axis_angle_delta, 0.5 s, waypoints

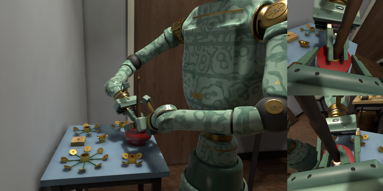R 386 -58 93, -23 81 -54, 96 28 0, 24. L 389 -69 74, 4 -91 -42, -100 -4 -1, 100. Base. Camera 744 632 383, -46 -86 -23, -88 47 2

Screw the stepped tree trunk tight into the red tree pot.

right position: 0.0 0.0 0.0; rotation: -0.04 0.04 1.00 0.6; gripper: 3.8
left position: 0.0 0.0 0.0; rotation: -0.07 0.13 0.99 0.1; gripper: 11.0
base: 0.0 0.0 0.0
